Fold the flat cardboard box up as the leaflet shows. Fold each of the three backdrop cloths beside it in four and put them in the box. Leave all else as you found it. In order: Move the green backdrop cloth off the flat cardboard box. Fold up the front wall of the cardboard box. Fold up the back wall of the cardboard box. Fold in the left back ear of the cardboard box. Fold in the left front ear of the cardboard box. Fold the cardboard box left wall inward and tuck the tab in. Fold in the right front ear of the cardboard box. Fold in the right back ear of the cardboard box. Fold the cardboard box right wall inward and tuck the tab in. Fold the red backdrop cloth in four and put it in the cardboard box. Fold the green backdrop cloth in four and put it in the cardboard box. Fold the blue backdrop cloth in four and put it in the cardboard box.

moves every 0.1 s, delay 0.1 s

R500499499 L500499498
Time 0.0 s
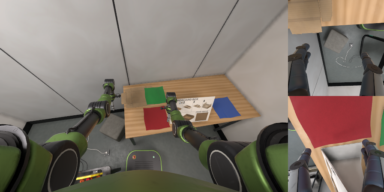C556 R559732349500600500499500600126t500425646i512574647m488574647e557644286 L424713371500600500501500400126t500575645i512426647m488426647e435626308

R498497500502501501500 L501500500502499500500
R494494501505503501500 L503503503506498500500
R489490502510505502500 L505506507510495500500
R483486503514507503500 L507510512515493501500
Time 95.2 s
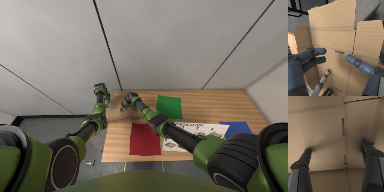C556 R459721355500600500599500515126t500427647i512572648m488572648e522635290 L408714363502587450496550586044t500531629i512471630m488470630e430638294

R507505482499492499500t500501500i500500499m500501499
R508505482499493499500t500501500i500501500m500501499
R508504483499494499500
R507504486499495499500i500501500
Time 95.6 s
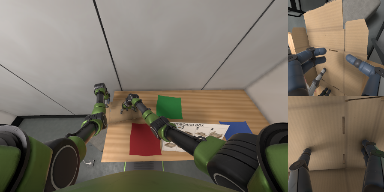C556 R461721350500600500597500523126t500425646i512573647m488574647e525638286 L408714363502586450496550586044t500531629i512471630m488470630e430638294

R506505489
hold
hold
hold
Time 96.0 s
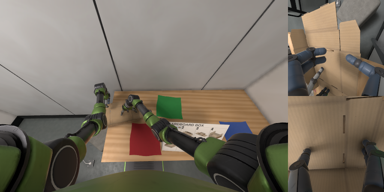C556 R462721348500600500596500527126t500425645i512574646m488574646e526640284 L408714363502586450496550586044t500531629i512471630m488470630e430638294

R503504495
R503505493
R503505491
R502505489
R502505488m500499501
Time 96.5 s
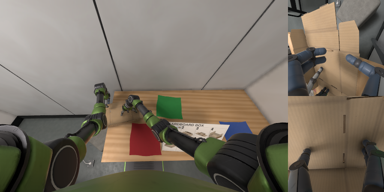C556 R462721346500600500596500527126t500425645i512574646m488575646e526641283 L408714363502586450496550586044t500531629i512471630m488470630e430638294

R502505488
R502505488i500499501
R502505488m500498501
R503505488i500498501
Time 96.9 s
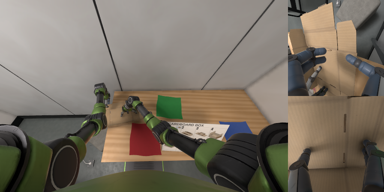C556 R462721344500600500596500527126t500425645i512576646m488575646e527642281 L408714363502586450496550586044t500531629i512471630m488470630e430638294

R503505488m500497501
R503505488i500497501
Rm500497501
R502505492m500497501
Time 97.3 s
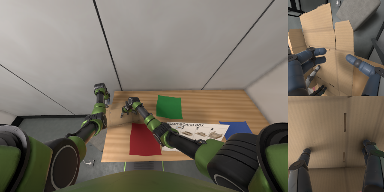C556 R462721342500600500596500527126t500424645i512575646m488575646e528644278 L408714363502586450496550586044t500531629i512471630m488470630e430638294

Ri500497501
Rt500503501m500497501
Rt500503502
Ri500496502m500496502
R502507495
R502510495
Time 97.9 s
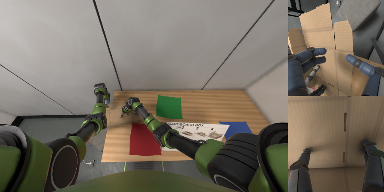C556 R462721341500600500596500527126t500424646i512575646m488575646e528644278 L408714363502586450496550586044t500531629i512471630m488470630e430638294

R502512495t500504501
R502513495
Ri500495501m500495501
R503513495i500494502m500494502
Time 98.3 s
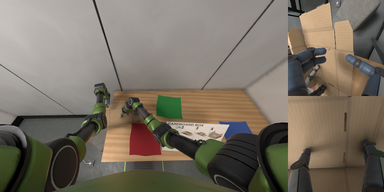C556 R462722342500600500596500527126t500425645i512576646m488576646e528644279 L408714363502587450496550586044t500531629i512471630m488470630e430638295

R503513495
hold
R503514495i500493503m500493503
hold
Rt500504502i500492503m500492503
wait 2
Ri500492503m500492503 L500501502
R502513495i500492503m500492503 L501503505
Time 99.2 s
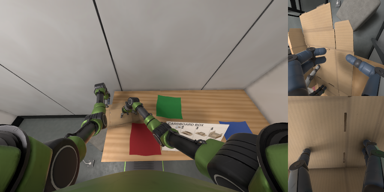C556 R462722342500600500596500527126t500424645i512575646m488575646e528644280 L408714364502587450496550586044t500531629i512471630m488470630e430637296

Rt500505502i500491503 L502507509
Rm500491503 L502510511
L502512511
L502515508
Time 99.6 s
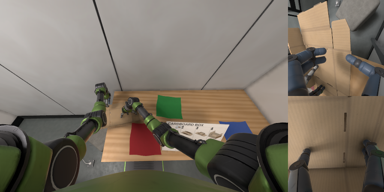C556 R462722342500600500596500527126t500424645i512575646m488575646e528644280 L408716366502586450496550586044t500531629i512471630m488470630e429633300

Rt500506503 L501516505
Ri500490504m500490504 L500517503
L500518501
L500518499
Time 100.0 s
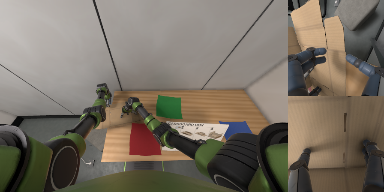C556 R462722342500600500596500527126t500424645i512575646m488575646e528644279 L409721368502586450496550586044t500531629i512471630m488470630e428628305

L500516495
Ri500489504 L500513491
Rt500507503 L500508488
Rt500507502m500489504 L500505485
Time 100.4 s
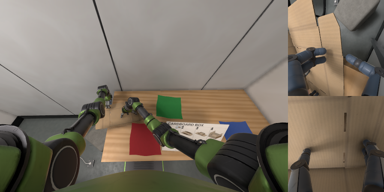C556 R462721342500600500596500527126t500424646i512575646m488575646e528644279 L409726367502586450496550586044t500531629i512471630m488470630e428628306

L501502485
L501500487
L501499491
Rt500507503i500488504
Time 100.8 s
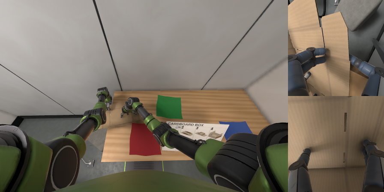C556 R462722342501600500596499527126t500424645i512575646m488575646e528644280 L409727362502587450496550587044t500531629i512471630m488470630e429635299

Rm500488504 L500500498
hold
Ri500488504
Rm500488504
Ri500488504
Rt500508504i500487504
L499501500
Rm500488504
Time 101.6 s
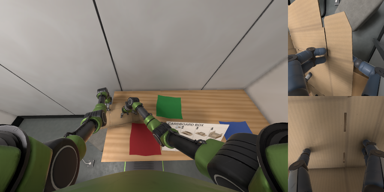C556 R462721342501600500596499527126t500424645i512574646m488574646e528644280 L409727362502587450496550586044t500531629i512471630m488470630e429635298

Rm500488504
Rt500509503
hold
Rm500487504
hold
L501499500
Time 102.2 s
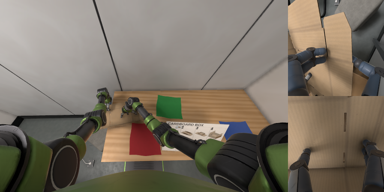C556 R462721342500600500596499527126t500424645i512574646m488574646e528644280 L409728362502587450496550586044t500531629i512471630m488470630e429635298

Rt500509503 L501498500
Ri500487504 L501496499
L501494499
L501493499
Rt500510504 L501492500
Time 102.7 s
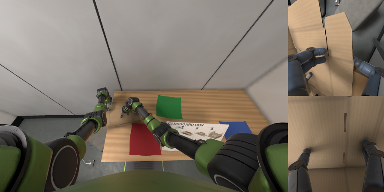C556 R462722342501600500596499527126t500424645i512575646m488575646e528644279 L409726361502587450496550587044t500531629i512471630m488470630e429636297

Ri500486505 L500491500t500499500
Rm500486505 L500491501
L500490500t500499500
L500490500
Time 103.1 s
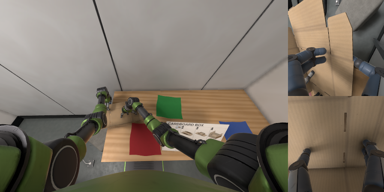C556 R462721342501600500596499527126t500425645i512575646m488575646e528644279 L409724361502586450496550586045t500532630i512471630m488470630e430637296

Rt500510504 L501490500501500500500t500498500
L501490500
L502490499
L503490499502500500500t500497499
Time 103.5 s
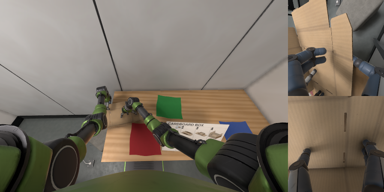C556 R462721342501600500596499527126t500425645i512575646m488575647e528644279 L409721361502586450496550586045t500532631i512471630m488470630e430638294

Rt500510504i500485504 L503491498503500500500t500497498
Rm500485504 L504491497505500500500
L504491496505500500500
Ri500485505 L505491496505500500500t500496497
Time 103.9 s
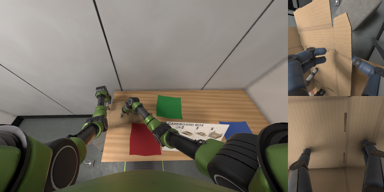C556 R462721342500600500596500527126t500425645i512574646m488574646e528644279 L410719360502588453496547588046t500533631i512471630m488470630e432641289

L505492495505500500500t500495497
L505492495505500500500t500494497
L505493495504500500500
Rm500486505 L504495495504500500500
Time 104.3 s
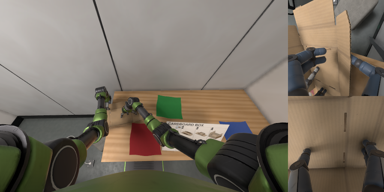C556 R462721342501600500596499527126t500425645i512574646m488574646e528644279 L411716359502590457496543590045t500532630i512471630m488470630e433645284

Rt500511504 L503496496t500494498
hold
hold
hold
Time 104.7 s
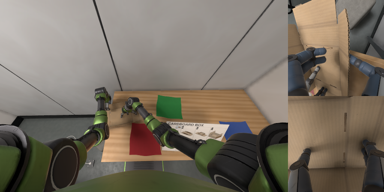C556 R462721342501600500596499527126t500425645i512574647m488574647e528644279 L412715358502592460495540591044t500531629i512471630m488470630e434646282

hold
L502499498
L503499498501501500500
L503498496
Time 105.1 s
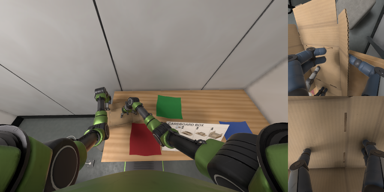C556 R462721342501600500596499527126t500425646i512574647m488574647e528644279 L412715358502592460495540591044t500531629i512471630m488470630e434646282

L504497495502501500500
L505496494502501500500
Rt500510504 L506497493503501500500
L506497492503501500500
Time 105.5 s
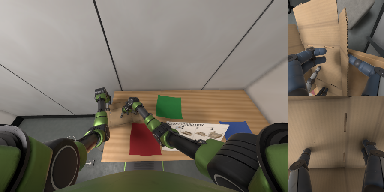C556 R462721342501600500596499527126t500425646i512574647m488574647e528644279 L413714357502592462496538592043t500531629i512471630m488470630e435647279

L506497492503500500500t500496499
L505498491503500500500
L504498492504500500500
L504499491504500500500
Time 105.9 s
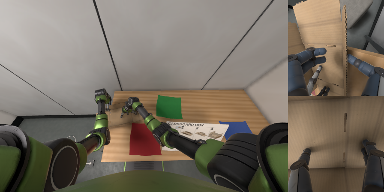C556 R462721342501600500596499527126t500425646i512574647m488574647e528644279 L414713355502594465496535594043t500531629i512471630m488470630e436649274

L503499491504500500500
Rm500486504 L503499490504501500500
R503513495 L503500490503501500500
L503500490503500500500
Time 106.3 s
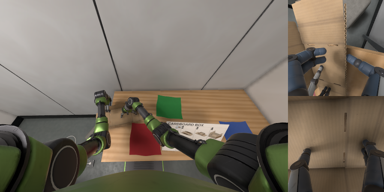C556 R462721342501600500596499527126t500425646i512574647m488574647e528644280 L415713353501595470496530595043t500531629i512471630m488470630e437651269

L503501490503500500500
R502513495 L502501490504500500500t500497499
Rt500511504m500487504 L502501490504500500500
L502502490504500500500
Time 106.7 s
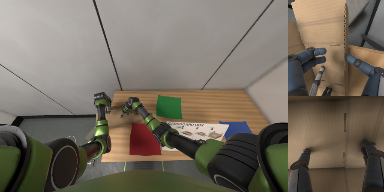C556 R462721342501600500596499527126t500425646i512574647m488573647e528644279 L416713351501596474496526596043t500531629i512471630m488470630e438653265

Ri500486504 L503502490503500500500
L503503490503501500500
L502503490503501500500
L502504490503500500500
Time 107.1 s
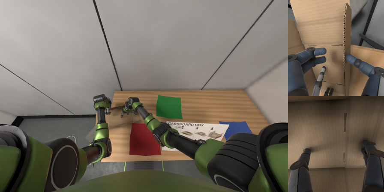C556 R462721342501600500596499527126t500425646i512574647m488574647e528644280 L416713348501597478496522597044t500531629i512471630m488470630e439654260

Ri500487504 L502504490503500500500
L502505490503500500500
Rm500488504 L502505491503500500500
L502506491503500500500
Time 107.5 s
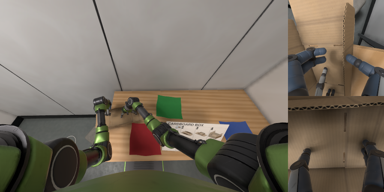C556 R462721342501600500596499527126t500425646i512574647m488574647e528644280 L416714347501598481496519598044t500531629i512471630m488470630e440654257

Rt500511503 L502506491503500500500
L502507491503500500500
L502507491
Rt500511504 L502507491501500500500
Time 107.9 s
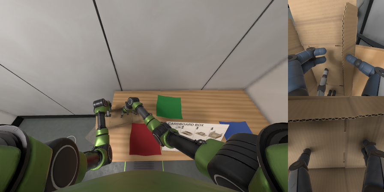C556 R462721342501600500596499527126t500425645i512574647m488574647e528644280 L417715345501599485496515599044t500531629i512471630m488470630e441655252

Ri500487505 L501506492t500497500
hold
hold
hold
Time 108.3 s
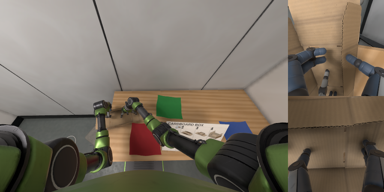C556 R462721342501600500596499527126t500425645i512574647m488574647e527644280 L417716343501599487496513599044t500531630i512471630m488470630e442655251

Ri500487504
Lt500496499
hold
Rt500510505m500488504
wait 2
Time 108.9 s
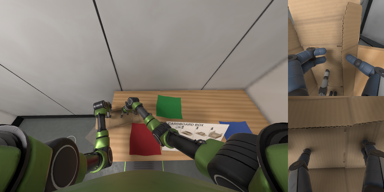C556 R462721342501600500596499527126t500425646i512574647m488573647e527644280 L417716343501599487496513599044t500531630i512471630m488470630e442655251

Rm500489504
hold
hold
Rt500511503i500488503
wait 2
Rt500510503 Lt500496499
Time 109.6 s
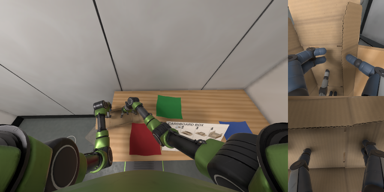C556 R462721342501600500596499527126t500425646i512573647m488574647e527644280 L417716343501599487496513599044t500531629i512471630m488470630e442655251

Rm500489503
hold
Ri500489504
Rt500510504
hold
Rm500490504
hold
Ri500490504
hold
Rt500509504 Lt500495499
Ri500490503m500490503
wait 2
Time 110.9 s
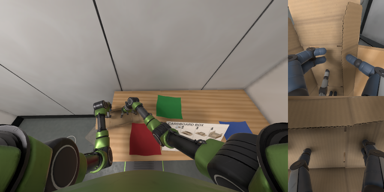C556 R462721342500600500596500527126t500425646i512573647m488573647e527644280 L417716343501599487496513599044t500531629i512471630m488470630e442655251

Rm500491503
Rt500509503
Ri500491503
hold
hold
Ri500491503
Rm500491503
Rt500508503m500492503
Ri500492503
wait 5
Rt500507503
hold
hold
hold
Rm500492502
Rt500507502
Ri500493502 L500504496
L500505495
Rm500493503 L500506494
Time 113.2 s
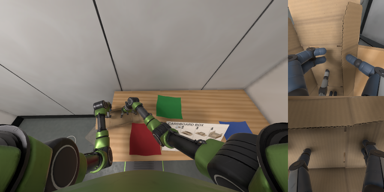C556 R462721342501600500596499527126t500425645i512574646m488573646e527644280 L417716343501599487496513599044t500531629i512471630m488470630e442655251

Ri500493503 L500507493
L500508493498500501500t500495500
L500509492
L500510491
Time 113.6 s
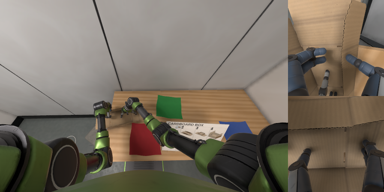C556 R462721342501600500596499527126t500425645i512574647m488574647e527644280 L417717343501599487496513599044t500531629i512471630m488470630e442655250

Rt500506503 L500511490
L500511490
L499500500498500500500
hold
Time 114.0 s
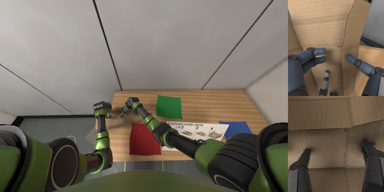C556 R461721342501600500596499527126t500425646i512573647m488573647e527643280 L417717343500599488496512599044t500532630i512471630m488470630e442656249

Rm500494502
Ri500494502
L499502497
L499502497499500500500t500497499
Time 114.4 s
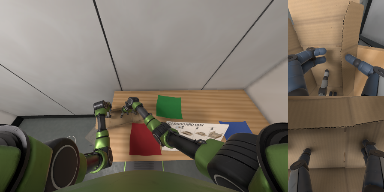C556 R462721342500600500596499527126t500425646i512574647m488574647e527644280 L417716343500599487496513599042t500530630i512471630m488470630e442655250

L498501499498500500500
L496500502497500500500t500498499
L495499508
L494497515t500499499
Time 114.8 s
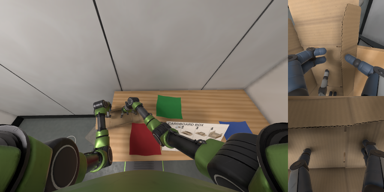C556 R462721343500600500596500527126t500425646i512574647m488574647e527644280 L416716344500599485496515599041t500528629i512471630m488470630e441655253

L494497521
Ri500494502 L494499524t500501500
Rm500494502 L494502525
L494505524t500502501
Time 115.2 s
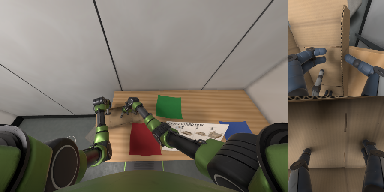C556 R462721342500600500596500527126t500425646i512574647m488574647e528644280 L414715352500599484496516599041t500529629i512471630m488470630e439654260

Rt500506502 L494501519501501500500t500502501
Rm500495503 L495491512502502500500
L495481507502503500500
L496476503502504500500t500501500
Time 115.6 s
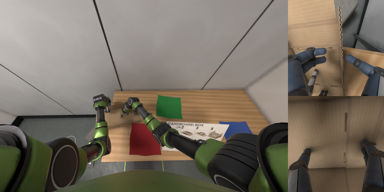C556 R462721342500600500596500527126t500426646i512574646m488574647e528644280 L413714356500599486497514599043t500530630i512471630m488470630e438653264

Rt500505502 L495474502502505500500
Rm500494502 L493475502502507500500
L490477502501509500500
L486479503500511500500
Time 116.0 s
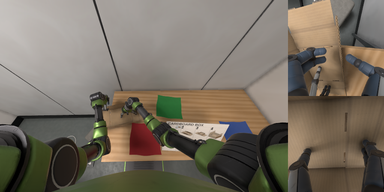C556 R462721342501600500596499527126t500425645i512574646m488574647e527643280 L410705357499599488504512599044t500531630i512471630m488470630e437653265

L482481503499513500500
Rt500504503m500494502 L480483504498515499500
Ri500494503 L478485504498516500500
L477487504498516500500
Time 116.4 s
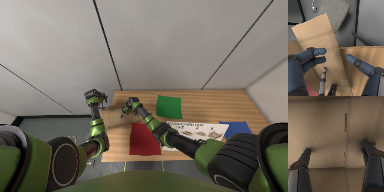C556 R462721342500600500596500527126t500425646i512573647m488574647e528644280 L404700358498599487520514597044t500531630i512471630m488470630e434651269

Rt500505502 L477488504498516500500
Rt500505501i500495502 L476489503498517500500
L476489503497518500500
L476490503497519501500
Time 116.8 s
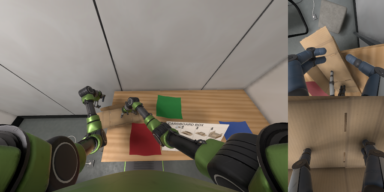C556 R462721342500600500596500527126t500425646i512574647m488574647e528644280 L397696359495599485538516591044t500531630i512471630m488470630e429649274

L476490503497520501500
L476491503497521501500
L477493502497521502500
L479495502497522502500
